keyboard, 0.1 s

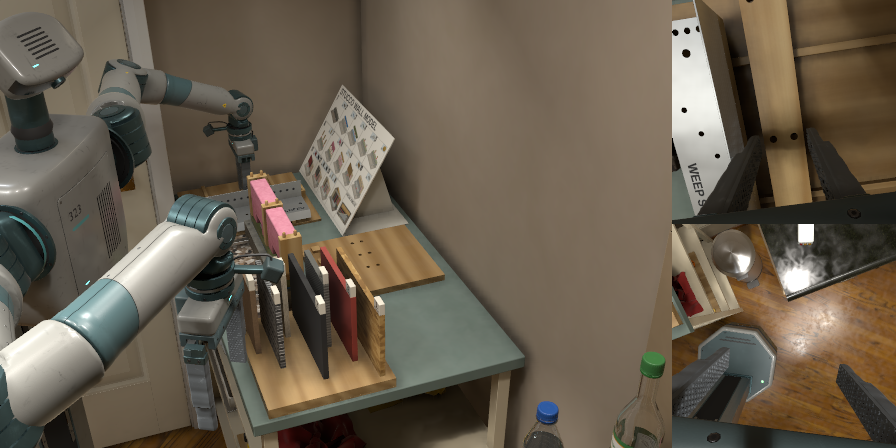R -184 766 869, 0 100 0, -19 0 -98, 128. L -297 1087 2059, 0 100 0, -32 0 95, 54. Base. Camera 1146, -2 51 86, 100 4 0

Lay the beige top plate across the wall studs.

L> f5
